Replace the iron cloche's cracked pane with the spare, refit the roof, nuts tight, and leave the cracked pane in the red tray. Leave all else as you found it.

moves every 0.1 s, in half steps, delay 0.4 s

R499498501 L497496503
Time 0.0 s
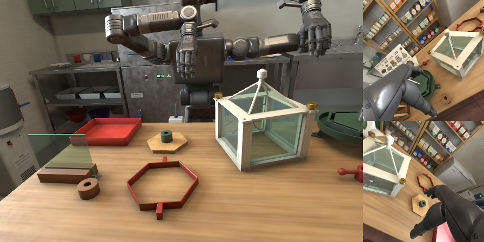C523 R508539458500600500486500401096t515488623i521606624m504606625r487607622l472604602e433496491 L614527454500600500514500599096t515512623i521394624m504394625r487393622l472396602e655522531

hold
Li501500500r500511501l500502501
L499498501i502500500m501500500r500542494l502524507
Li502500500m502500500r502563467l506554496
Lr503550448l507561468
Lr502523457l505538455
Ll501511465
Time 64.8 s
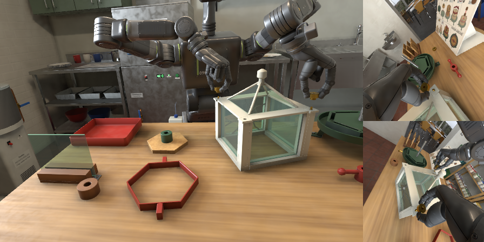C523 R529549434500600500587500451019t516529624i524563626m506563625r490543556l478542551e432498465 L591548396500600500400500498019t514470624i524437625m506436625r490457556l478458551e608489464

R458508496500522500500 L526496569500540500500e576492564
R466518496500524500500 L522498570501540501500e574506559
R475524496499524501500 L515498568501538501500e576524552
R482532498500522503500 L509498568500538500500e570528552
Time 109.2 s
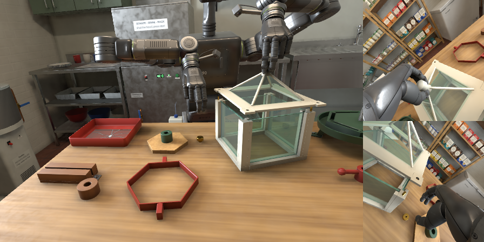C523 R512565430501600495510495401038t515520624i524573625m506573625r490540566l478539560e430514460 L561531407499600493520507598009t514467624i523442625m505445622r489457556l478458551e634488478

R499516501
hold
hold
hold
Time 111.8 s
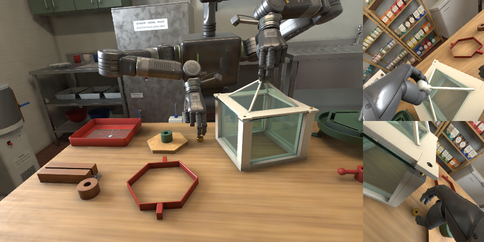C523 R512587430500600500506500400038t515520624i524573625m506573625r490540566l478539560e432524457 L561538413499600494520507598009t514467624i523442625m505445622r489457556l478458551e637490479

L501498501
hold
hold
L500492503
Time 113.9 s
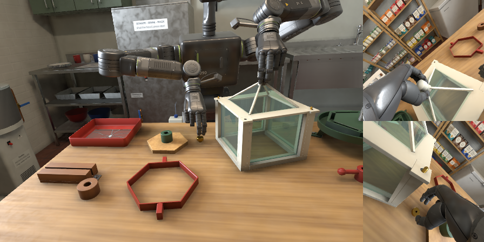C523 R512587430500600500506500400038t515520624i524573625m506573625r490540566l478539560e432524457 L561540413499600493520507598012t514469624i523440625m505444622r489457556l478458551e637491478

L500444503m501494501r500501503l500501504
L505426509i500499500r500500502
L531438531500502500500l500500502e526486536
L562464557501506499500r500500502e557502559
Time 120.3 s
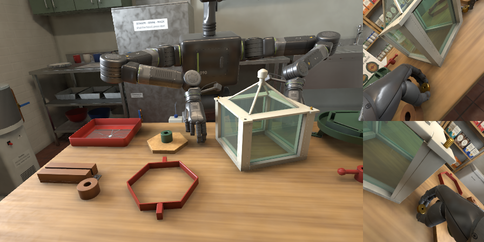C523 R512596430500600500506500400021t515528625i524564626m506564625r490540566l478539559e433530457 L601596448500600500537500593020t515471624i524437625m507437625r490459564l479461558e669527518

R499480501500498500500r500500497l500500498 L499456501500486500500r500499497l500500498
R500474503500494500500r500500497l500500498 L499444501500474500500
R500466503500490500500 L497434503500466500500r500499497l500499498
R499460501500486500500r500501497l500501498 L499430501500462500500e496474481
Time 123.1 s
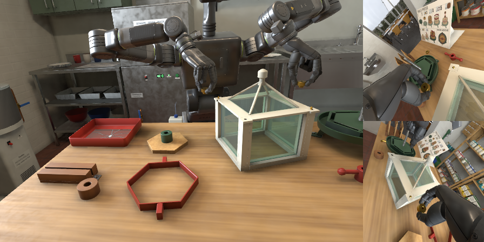C523 R518548431500600500575500434019t516530625i524564625m507564625r490543556l478542551e423508467 L595546419500600500408500539019t515471624i523437625m506437625r490457556l478458551e634488478

R529500508499486499500 L488502437499464499500
R524500505499490499500 L489500444500466500500
R517500506500492500500 L492500459500474500500
R510498505 L494498476497484500500
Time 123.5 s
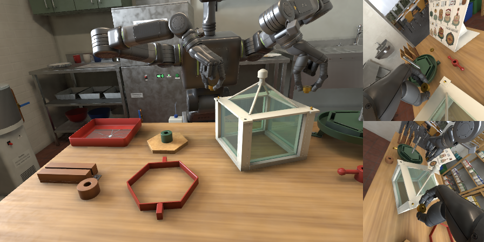C523 R525547433500600500584500445019t516530625i524564625m506563625r490543556l478542551e428507464 L592546405500600500401500513019t515471624i523437625m506437625r490457556l478458551e620489468

R507498504500498500500
R503498503 L501496499
hold
L501498501
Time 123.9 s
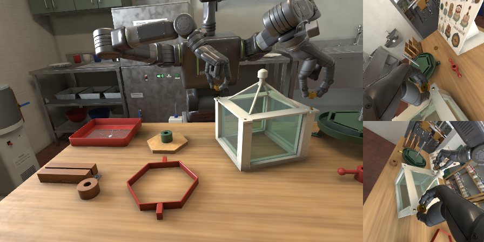C523 R529547433500600500587500451019t516530625i524564625m506563625r490543556l478542551e431508461 L590547395500600501400500492019t515471624i523437625m506437625r490457556l478458551e606494460

hold
R500502503t499512497m500492496 L500502503
R501510504 L503510503
R501518504 L503518503
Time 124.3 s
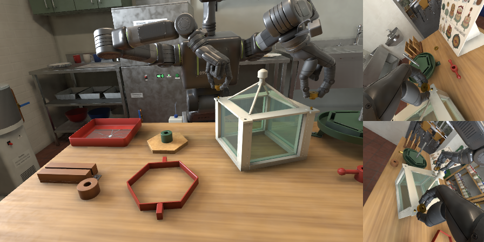C523 R529547433500600500587500452019t516530625i524564625m506563625r490543556l478542551e432508461 L590547394500600500400500491019t515471624i523437625m506437625r490457556l478458551e604495459

R503520503 L503520503501498501500
R501518501t501514496i499496499m500492497 L503518503
R500514503 L503514503
R500508503 L501508501
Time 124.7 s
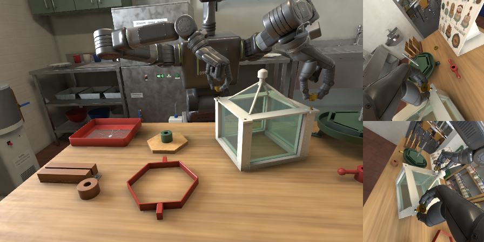C523 R529548434500600500587500452019t515529625i524564625m506563625r490543556l478542551e431508461 L590548394500600500400500491019t515471624i523437625m506437625r490457556l478458551e605496459

R500506503t501514496 L500506503
R501504501t500515496i499495499m500491496
L499502501t503483495
Rt501516495i499494498m500490496
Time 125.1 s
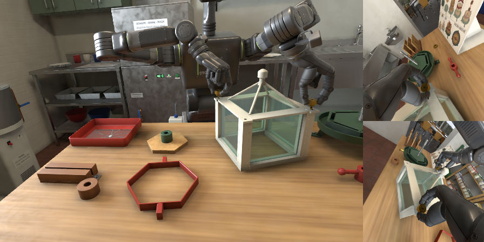C523 R529552434500600500587500451019t515529625i524564625m506563625r490543556l478542551e431510460 L590552394500600500400500490019t514471624i523437625m506437625r490457556l478458551e606498458

Rt501518495i499493498
hold
R500500503501502501500 L499502501500502500500
R500500503501510501500 L499502501500514500500e507490507
R500502503500522500500 L500502503500530500500
R500502503500542500500 L500502503500556500500
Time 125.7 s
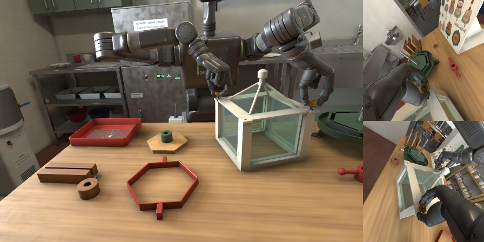C523 R530553434500600500587499451019t515529625i523563625m506563625r490543556l478542551e431511460 L590553394500600500400500490019t515470624i523437625m506437625r490457556l478458551e606498458

R501502504500560500500e521466494 L500502503500576500500
R503502503500572500500 L501502501499590501500e571480535
R503502503500574500500 L501502501499594501500
R503500503500576500500 L501502501500594500500
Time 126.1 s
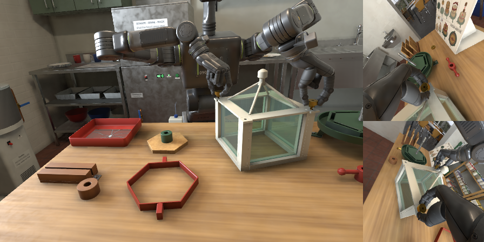C523 R530553434500600500584500446019t515530625i524563625m506563625r490543556l478542551e432509460 L590553394500600500400500499019t515470624i523437625m506437625r490457556l478458551e607496460

R503502503501578501500 L501502501500592500500t500483495
R503502503500578503500e574458483 L501502501500590500500e575516539
R503502503500578503500 L501502501499588501500
R503500503500582500500t504518494i499495498m499489495 L501500501499590501500
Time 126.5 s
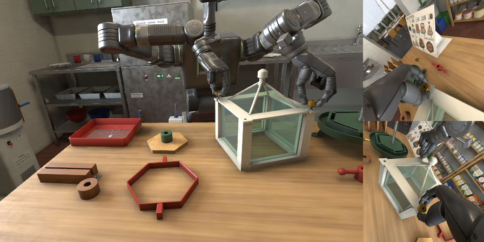C523 R530553434501600500557500418019t514530625i524563625m507563625r490543556l478542551e437503459 L590553394500600500411500546019t516471624i523437625m506437625r490457556l478458551e621493466

R503502503500586500500 L501502501499590501500e557534532
R503502503500588500500e588458500 L501502501500588500500
R503500503500590500500t505517495 L501502501500584500500
R503500503500592500500e589458513 L501500501499582501500
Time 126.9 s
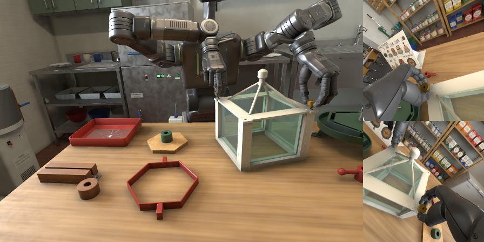C523 R530553434500600500503500400018t513530625i523563625m507564625r490543556l478542551e450495456 L590553394500600501460500592019t515471624i523437625m506437625r490457556l478458551e635495474

R501500501501592501500e583464516 L501502501499578501500
R503500500501592501500e581462523 L501500501499578501500
R503500500500592500500 L501500501499576501500
R503500500499592499500 L501502501499576501500
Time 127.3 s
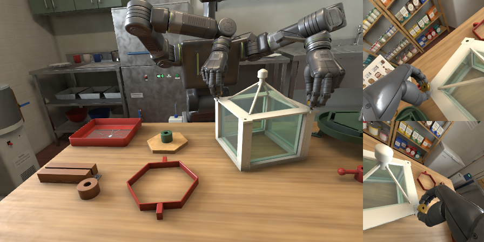C523 R530553434501600500446500416018t514530624i523564625m506564625r490543556l478542551e466489455 L590553394500600501519499598019t515471624i523437625m506437625r490457556l478458551e645502479

R503500500500590500500t502516495i499492498e543516493 L500502500500576500500
R503500500500592500500 L500502500500580500500
R503500500500590500500 L501500501500580500500t499483495
R501500499500582500500 L501502501499574501500e446512454
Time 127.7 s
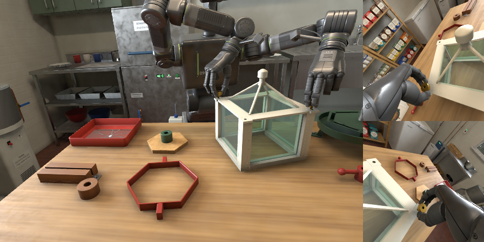C523 R530553434500600500407500463018t515531624i523564625m506564624r490543556l478542551e481483458 L590553394500600500566500576019t516470624i523436625m506437625r490457556l478458551e647510477

R501500499500568500500 L501500501499562501500
R501494501499542499500 L501496501500538500500
R501490501 L501490501
R501490501 L501490501499504499500
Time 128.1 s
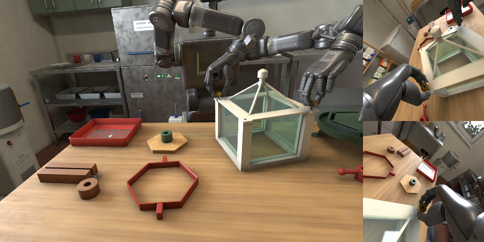C523 R530553433499600500403499524018t515531624i524565625m506564625r490543556l478542551e487486456 L590553394500600500594500533019t516470624i523436625m506437625r490457556l478458551e640516470

R501490501
hold
L500492503500500500500t498485495i499511497
hold
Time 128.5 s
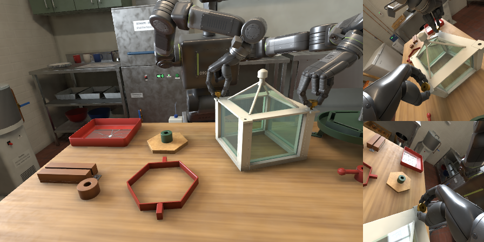C523 R530553433499600500415499553018t515531624i524565625m506564625r490543556l478542551e488488455 L590553394500600501600500504019t515470624i523436625m506437625r490457556l478458551e633516464

Rt502514496m500487495
R501494501t501507498i499495499m500493498 L499494501t499492498i499505499m500505498
R500496503500498500500t499500500i500499500m500499500 L499496501500496500500t501500500i499500500m500501500
R500498503500486500500t500499500i500501500m500501500 L499498501500486500500t501501500i499499500m500499500
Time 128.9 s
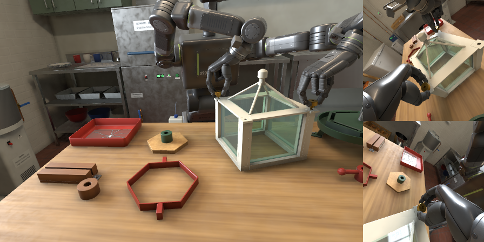C523 R530553433499600500415500553018t515531624i524565625m506565625r490543556l478542551e488488455 L591553394500600500600500504019t515470624i523436626m506437626r490457556l478458551e633516465

R500498503501466499500t500499500i500502500m500501500 L499498501500470500500t500501500i500498500m500498500
R499498501500442497500t500498500i500502500m500502500e498488507 L499498501499448499500t500501500i500498500m500498500
R497498503499418499500t500497500i500502500m500502500 L500498503499426499500t500502500i500497500m500497500
R497498503500400500500t500497500i500503499m500503499 L500498503500412500500t500504500i500496500m500496500r500500503l501502502e552474550
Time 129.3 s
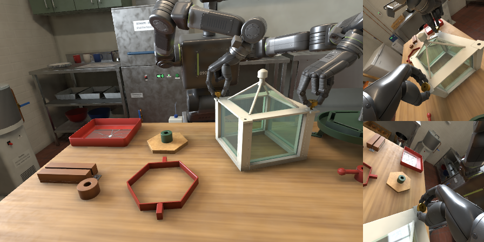C523 R530553433499600500415500553019t516531624i524566625m506565626r490543556l478542551e488488455 L590553394500600501600500504020t515470624i524436626m506436626r490457556l478458551e633516465

R497498503500392500500i500502500 L497496503500408500500i500497499m500497499r500501504l500501503
R496498501500394500500i500499500 L496496501500410500500i500499499r500503505l501502506
R496498501500394500500t500498500i500499500m500499500r500499502l500499501e446482509 L494498503500410500500r500502505
R499498501500394500500m500499500r500497503l501498505 L497498503500410500500r500500504l500500503
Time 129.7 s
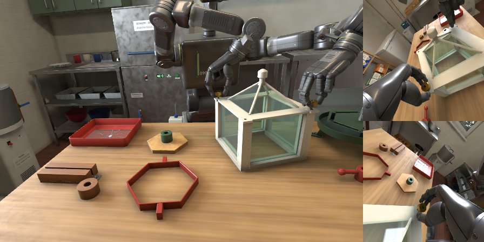C523 R530553433500600500402500519025t515528624i524569626m506568626r490543556l478542551e487485457 L591553394501600500593499536025t515473624i524432626m506433626r490457556l478458551e641515471

R499496501500392500500t500498500r500498506l500499503 L497496503499408501500r500499503l500500502
R497498503500394500500r500499504l501498503 L497498503500404500500r500500502l500500502e468450492
R496498501500394500500m500501500l501498503 L497496500500398500500r500500502
R497498503499398499500r500500502 L497496500500396500500r500501501e435452468
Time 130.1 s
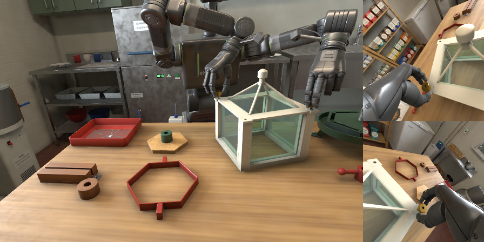C523 R530553433500600500415500448028t515526624i524569625m506570625r490542557l478542551e478482458 L591553394501600501554499584031t515476624i524430625m506430625r490460562l479461557e647507478

R497498503499404499500r500500502l500500502e403536511 L497496500500396500500r500501501
R499498501500408500500r500500502 L499496501501394499500
R499498501500410500500r500500502l500500501 L497496503501392499500
R499500501500408500500r500500502l500500502e423550511 L497500503501388499500e400496448
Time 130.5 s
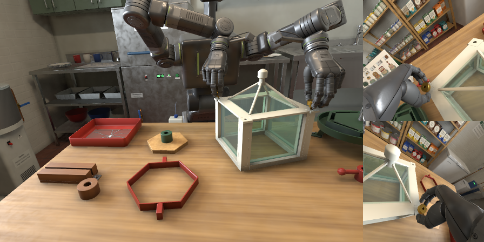C523 R530553433500600500472500404030t515524624i524570625m506569625r490540562l479539556e461483460 L591553394500600501492499600031t515476624i524430625m506430625r490459565l478461559e641498478

R497498500501410499500 L497500503501390499500
R497496500501418499500 L497498503500396500500
R499498501500428500500 L498500504500406500500
R501498501499446499500 L498498504500432500500
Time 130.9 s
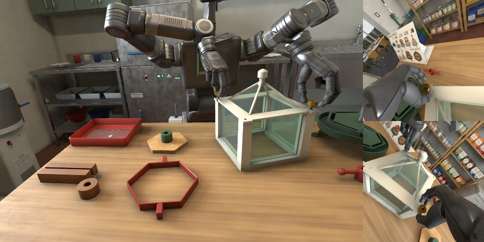C523 R530553434499600500537500407030t515524624i524570625m506570625r490540564l478539558e443491462 L591553394499600500428500570031t515476624i524430625m506430625r490460566l478461559e626492470

L500498503503466500500
hold
L501498504500500500500
R503498503500500500500
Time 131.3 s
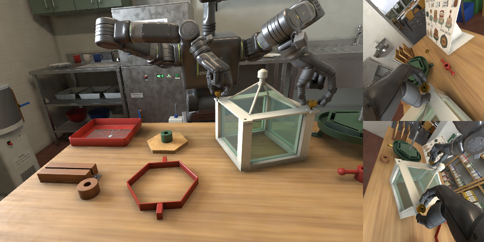C523 R530553433500600500581501441030t515524624i524570625m506570625r490540566l478539560e433500463 L590553394500600500400500506031t515476624i524430625m506430625r490460566l478461559e609495461

hold
hold
hold
L501498501
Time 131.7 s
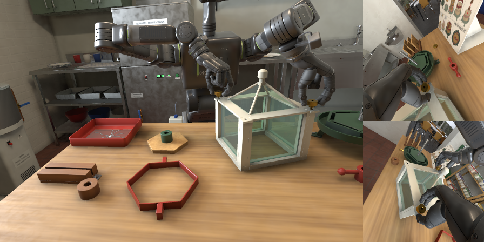C523 R530553433500600500587500451030t515524624i524570625m506570625r490540566l478539560e432503463 L590553394500600501400500491031t515476624i524430625m506430625r490460566l478461559e605497459

R501500504 L504498502
hold
hold
hold
R501498501500502500500t500502500i500498500m500498500 L500498503500502500500t500497500i500502500m500502500
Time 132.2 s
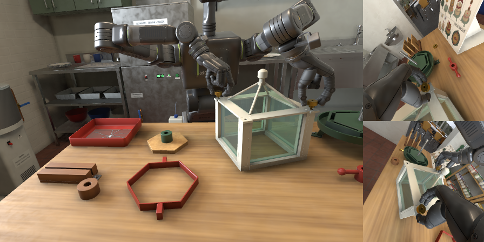C523 R530553433500600500587500451030t515524624i524570625m506570625r490540566l478539560e432503462 L590553394500600500400500491031t515476624i524430625m506430625r490460566l478461559e605497459

R501498501500504500500t500505500i500496500m500496500 L500498503500506500500t500495500i500507500m500505500e497496500
R500496503500506500500m500496500e504490502 L500498503500508500500t500495500i500509500e501494504
R500496503500508500500t500499500i500496500m500496500 L501498501500510500500t500495500i500504500m500505500e501492504
R501496501499520501500i500496500m500496500 L503496503499524501500t500501500i500499500m500505500e521492508
R501500501499534501500i500496500m500496500 L503498503499544501500t500496499i499502500m500501500
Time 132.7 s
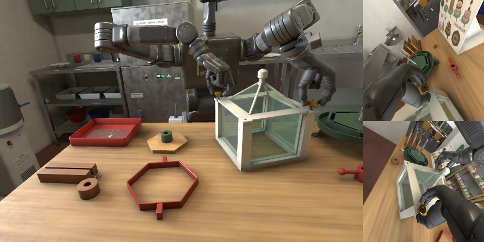C523 R530553434500600500587500451030t515525624i524569625m506570625r490540566l478539560e432503462 L590553394500600500400500491030t515475624i524430625m506431625r490460566l478461559e605497459

R503498503500556500500t500503500i499500500m501500500 L503498503499572501500t501490497i499505499m500503498r500499498l501500498e558476530
R501498504500576500500t501509498i499499499m500499499r500501499l501501499 L501498501500596500500m500502498r500500497
R501498504500588500500t501514497i499496499m500496498r500500497l501500497 L503498503500608500500t500489497r500500497l501500497
R501498501500590500500t501514496i499494498m500493497l501500497 L504498502499608501500t500488497i499505499m500503499r500500497
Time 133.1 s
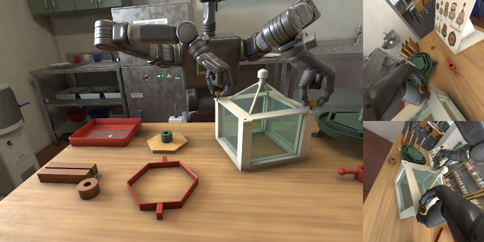C523 R530553434500600500585500447024t515526625i524565625m506565625r490540566l478539560e432500463 L590553394500600500400500497022t515472625i524436625m506435625r490460566l478461559e607495460

R503498500500590500500i499493498m500492497r500500497l501500497e582450489 L504496502499606501500t500487496i499506498m500504498r500500497l500500498e589512548
R503498500500592500500t502512497i499493498r500500497l501501497 L504496502499604501500t500486496i499507498m500505498r500500497l500500498
R501498501500598500500i499494498r500500497 L503498500499604501500t500485496r500500497l500500498
R501498501500602500500r500500497l500500498 L503498500499604501500t499485496m500505498r500500497l500499498e568544535
